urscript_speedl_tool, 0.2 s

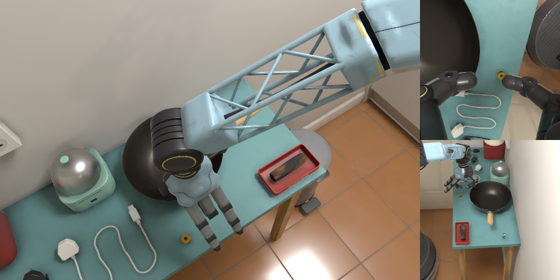R -89 750 286, 0 100 5, 58 4 -82, 35, tips 0 -31 158, 30 124 157, 0 28 160, -30 124 158. Base. Camera 894, -6 86 50, 100 7 0

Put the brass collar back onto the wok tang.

speedl(in_tool([-0.122, 0.062, 0.101, -0.06, -0.07, -0.73]), a=5)
rq_move(197)
set_thumb([0.000, 0.000, 0.000])
set_index([0.000, 0.000, 0.000])
set_middle([0.000, 0.000, 0.000])
set_ring([0.000, 0.000, 0.000])
set_base([0.000, 0.000, 0.00])
